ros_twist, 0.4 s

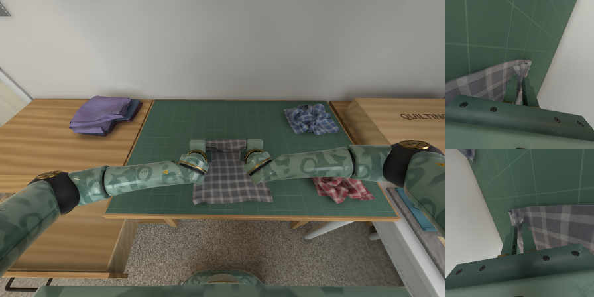R 559 -101 825, 81 0 -59, -59 0 -81, 12. L 555 80 823, 81 -1 -59, 59 -1 81, 12. Base. Head 0 52. Camera 159 0 1323, 62 0 -78, 0 -100 0

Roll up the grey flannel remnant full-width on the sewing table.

right_twist: {linear: {x: 0.003, y: -0.024, z: 0.000}, angular: {x: 0.00, y: 0.00, z: 0.00}}
right_gripper: {position: 0.012}
left_twist: {linear: {x: -0.001, y: 0.022, z: 0.000}, angular: {x: 0.00, y: 0.00, z: 0.00}}
left_gripper: {position: 0.012}
cmd_vel: {linear: {x: 0.000, y: 0.000}, angular: {z: 0.000}}
head: {pan: 0.00, tilt: 0.00}
